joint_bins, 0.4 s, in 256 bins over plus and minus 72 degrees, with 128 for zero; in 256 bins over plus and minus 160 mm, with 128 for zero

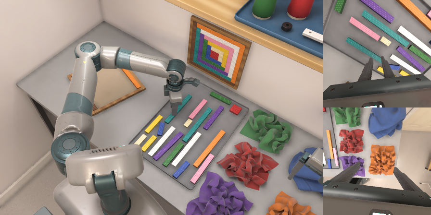R joints 108 58 -86 112 -73 104 -124, 520 -334 281, 0 0 -100, 0 -100 0, 128. L joints 86 51 -91 111 86 -87 19, 566 276 66, 0 1 -100, -66 -75 -1, 31. Torso joints 634. Camera -31 -240 1172, 42 41 -81, 70 -72 -1

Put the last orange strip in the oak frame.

128 128 128 128 128 128 128 255 126 105 131 127 127 125 190 61 128
